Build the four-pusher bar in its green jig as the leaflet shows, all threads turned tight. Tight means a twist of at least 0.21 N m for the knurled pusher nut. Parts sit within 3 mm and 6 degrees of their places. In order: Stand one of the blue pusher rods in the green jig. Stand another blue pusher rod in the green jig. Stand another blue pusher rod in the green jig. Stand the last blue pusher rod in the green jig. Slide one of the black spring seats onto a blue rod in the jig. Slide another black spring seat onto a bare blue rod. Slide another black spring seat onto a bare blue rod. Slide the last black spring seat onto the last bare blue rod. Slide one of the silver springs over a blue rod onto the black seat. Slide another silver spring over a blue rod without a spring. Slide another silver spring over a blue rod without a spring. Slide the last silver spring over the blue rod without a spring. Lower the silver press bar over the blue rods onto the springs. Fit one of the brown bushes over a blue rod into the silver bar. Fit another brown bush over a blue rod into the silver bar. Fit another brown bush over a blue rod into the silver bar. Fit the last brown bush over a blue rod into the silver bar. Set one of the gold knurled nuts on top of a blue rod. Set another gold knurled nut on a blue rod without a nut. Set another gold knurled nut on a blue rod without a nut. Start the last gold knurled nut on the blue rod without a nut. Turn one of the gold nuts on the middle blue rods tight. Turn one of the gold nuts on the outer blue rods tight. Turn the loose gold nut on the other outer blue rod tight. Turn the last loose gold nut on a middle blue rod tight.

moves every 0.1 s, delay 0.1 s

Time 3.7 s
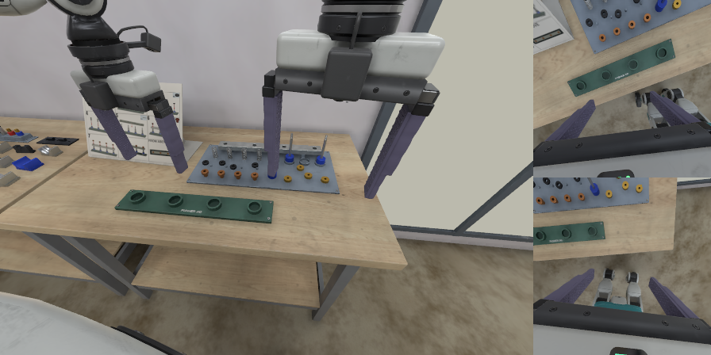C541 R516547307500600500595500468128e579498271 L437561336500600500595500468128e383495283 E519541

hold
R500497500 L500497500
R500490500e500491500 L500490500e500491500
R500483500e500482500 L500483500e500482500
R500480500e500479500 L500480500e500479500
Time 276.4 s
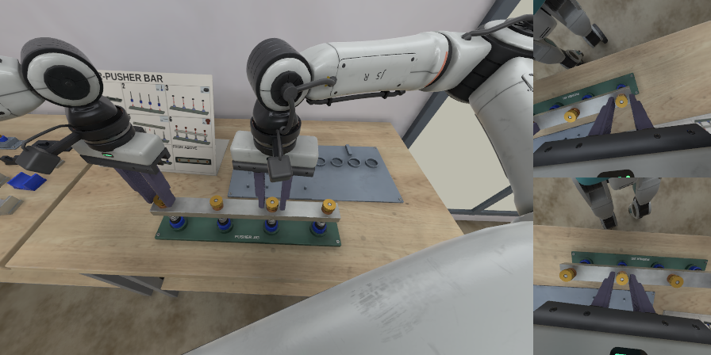C550 R499590311500600500400500492035e573525327 L438590313500600500400500500035e384521260 E480550

R500500500500447500500 L500499500500447500500
R500501500500446500500 L500500500500447500500
R499501500500446500500 L500500500500447500500e501495500
R500500500500447500500 L500500500500446500500
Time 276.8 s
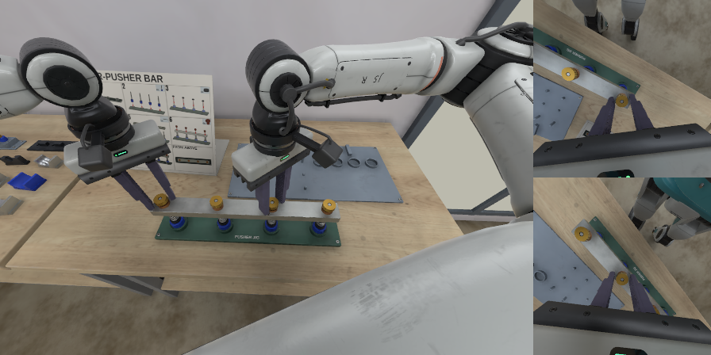C550 R499590311500600500438500422035e572527328 L438590313501600500431500427035e384520259 E480550

R500500500500447500500 L500500500500446500500
R500500500500446500500e501502500 L500501500500447500500e502493500
R500500500500446500500 L500500500500447500500
R500500500499447500500 L500499499500447500500
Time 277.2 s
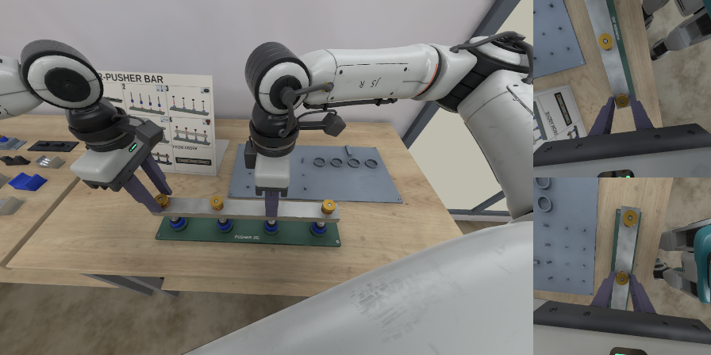C550 R499590311500600500515500401035e572529328 L438590313500600500506500400035e385518259 E480550

R500500500499447500500 L500500500500447500500e502494500
R500500500500447500500 L500500501500446500500
R500500500500447500500 L500500500500446500500e502492499
R500500500500446500500 L500500499500447500500
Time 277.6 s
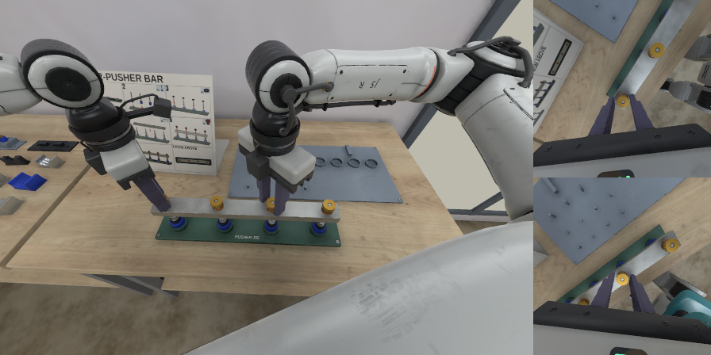C550 R499590311500600500582500442035e572531328 L438590313500600500577500436035e386515259 E480550

R500500500500446500500e500500500 L500500500500447500500
R500500500500447500500 L501500500500447499500
R500500500500447500500 L500500500500447499500e502492499
R500500500500447500500 L500500500500447500500
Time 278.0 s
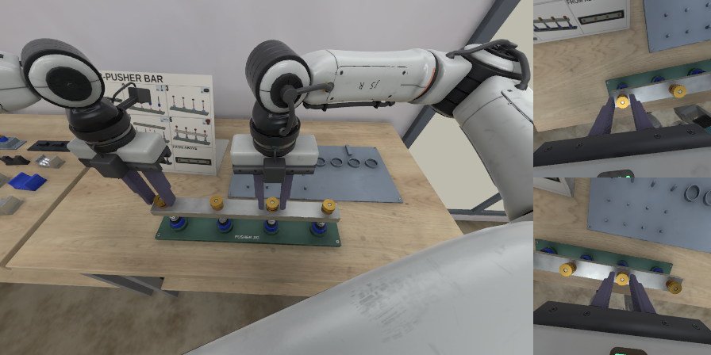C550 R499590311500600500598500520035e572532328 L438590313500600500599500512035e386512259 E480550

R500500500500447500500 L500500500500446500500
R500500500500450500500 L500500500500450500500e503493499
R500500500500469500500 L500500500500469500500
R500500500500489500500
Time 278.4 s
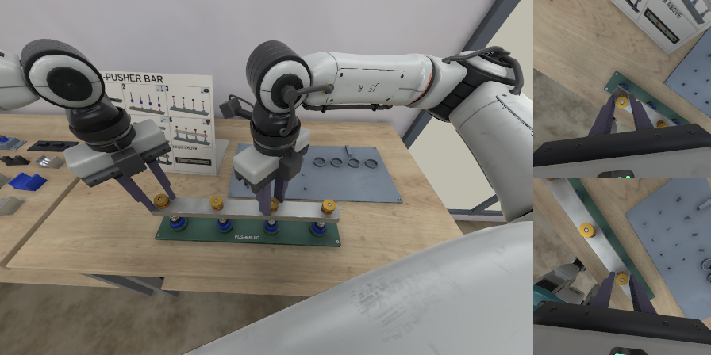C550 R499590311500600500558500581035e572533328 L438590313500600500565500576035e388509259 E480550

hold
hold
R500500500500501500478 L500500500500500500478
hold
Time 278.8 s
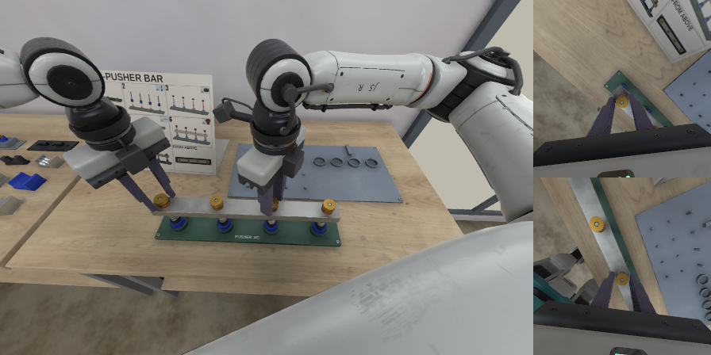C550 R499590311500600500555500584035e572533328 L438590313500600500562500579035e388509259 E480550

hold
hold
hold
hold
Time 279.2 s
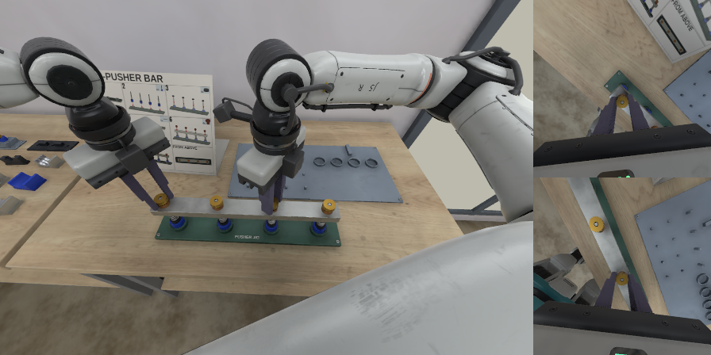C550 R499590311500600500555500583027e572533328 L438590313500600500562500579027e388509258 E480550

R500501500500504500500 L500500500500504500500
R500501500500523500500 L500501500500524500500
R500502500500544500500e501496500 L500502500500545500500e497507501
R500502500500554500500 L500502500500553500500
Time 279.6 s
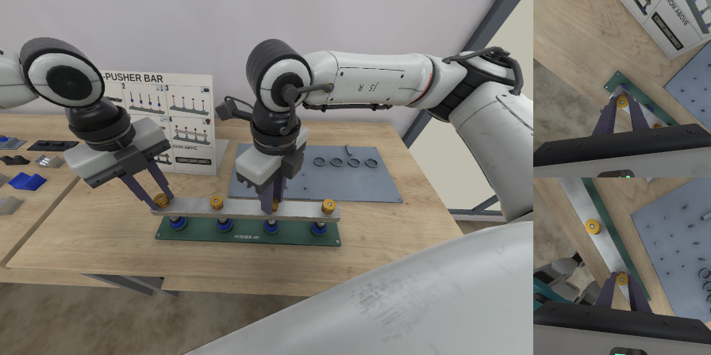C550 R499590311500600500574500568027e572533328 L438590313500600501579500561027e387511259 E480550

R500502500500556500500 L499502500499555500500
R500502500500556500500 L499502500499556500500e499507501
R500502500500556500500 L499502500500556501500
R500502500500556500500e500494499 L499502500500556501500
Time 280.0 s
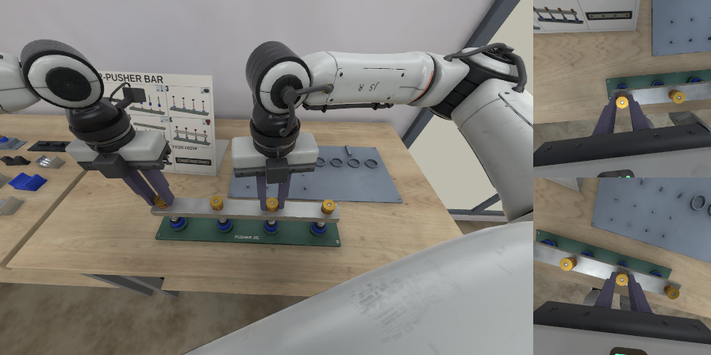C550 R499590311500600500599500490027e572532328 L438590313501600500598499481027e386514259 E480550

R500502500500556500500 L499502500500556501500e499506502
R500502500500556500500 L499502500500555501500
R500502500500555500500 L499502500500555501500
R499502500500555500500 L499502501500556501500e499507501
